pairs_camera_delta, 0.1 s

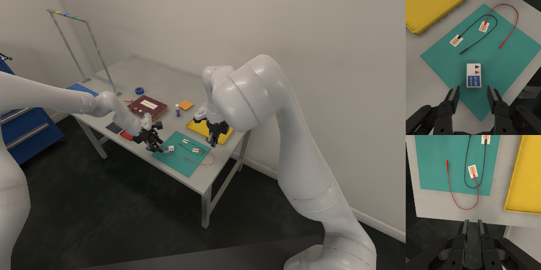R 51 27 817, 0 68 74, 45 -66 60, 16. L -208 48 894, 49 52 70, 20 72 -67, 48. Camera 742, 0 -67 -74

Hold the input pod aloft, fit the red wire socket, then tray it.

R: position x=+0 y=+0 z=+0 | L: position x=+8 y=+9 z=+10 rotation rx=-0.1 ry=-0.7 rz=+0.0
